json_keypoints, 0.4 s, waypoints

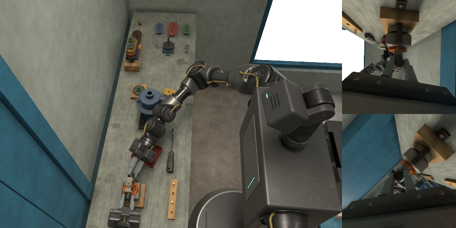R 537 -46 136, 36 90 -23, -52 -1 -85, 25. L 537 59 136, 10 -90 -43, 98 2 18, 25. Base. Camera 325 388 1265, 6 -54 -84, -100 -9 -1
{"right": {"points": [493.7, -154.3, 163.8, 548.5, -45.6, 155.3, 525.2, -46.1, 117.1]}, "left": {"points": [525.8, 166.6, 188.1, 559.3, 59.4, 140.4, 515.2, 58.5, 132.4]}, "base": [0.0, 0.0, 0.000]}

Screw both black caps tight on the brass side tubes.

{"right": {"points": [538.0, -154.2, 188.4, 547.4, -45.9, 136.6, 527.4, -46.2, 136.3]}, "left": {"points": [484.7, 165.3, 154.7, 538.0, 57.8, 144.9, 530.5, 57.6, 126.4]}, "base": [-0.1, 0.0, 0.000]}
